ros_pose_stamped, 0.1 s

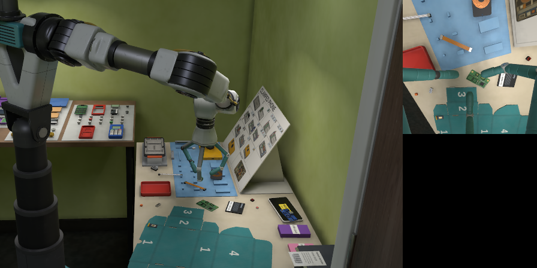R 336 -454 867, 0 0 -100, -10 -99 0, 48, tips 0 -30 167, 27 15 168, -27 15 168. Base. Camera -912 -1261 1677, 77 50 -39, 56 -82 4
pose: {position: {x: 0.3360, y: -0.4540, z: 0.8666}, orientation: {x: -0.999, y: 0.050, z: -0.002, w: 0.002}}
gripper: {position: 0.0478}
thumb: {thumb_x: 0.0000, thumb_y: -0.0300, thumb_z: 0.1672}
index: {index_x: 0.0265, index_y: 0.0150, index_z: 0.1677}
middle: {middle_x: -0.0265, middle_y: 0.0150, middle_z: 0.1677}
base: {forward: 0.0000, left: 0.0000, turn_left: 0.000}

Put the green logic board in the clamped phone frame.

pose: {position: {x: 0.3332, y: -0.4593, z: 0.8582}, orientation: {x: -0.999, y: -0.050, z: -0.002, w: 0.002}}
gripper: {position: 0.0477}
thumb: {thumb_x: 0.0000, thumb_y: -0.0300, thumb_z: 0.1671}
index: {index_x: 0.0267, index_y: 0.0150, index_z: 0.1676}
middle: {middle_x: -0.0267, middle_y: 0.0150, middle_z: 0.1676}
base: {forward: 0.0001, left: -0.0001, turn_left: 0.000}
